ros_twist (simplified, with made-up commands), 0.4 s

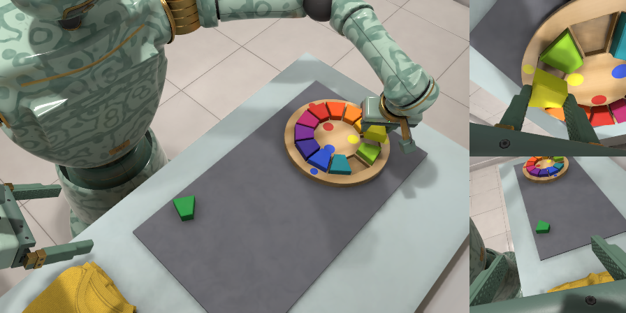R 444 -187 1012, 8 77 -63, 100 -6 5, 110. L 579 452 845, -24 24 -94, -70 -71 0, 43. Base. Camera 825 -171 1600, -43 36 -83, 64 77 0

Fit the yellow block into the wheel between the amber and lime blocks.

right_twist: {linear: {x: 0.000, y: 0.000, z: 0.000}, angular: {x: 0.00, y: 0.00, z: 0.00}}
right_gripper: {position: 0.110}
left_twist: {linear: {x: 0.000, y: 0.000, z: -0.039}, angular: {x: 0.00, y: 0.00, z: 0.00}}
left_gripper: {position: 0.035}
cmd_vel: {linear: {x: 0.000, y: 0.000}, angular: {z: 0.000}}
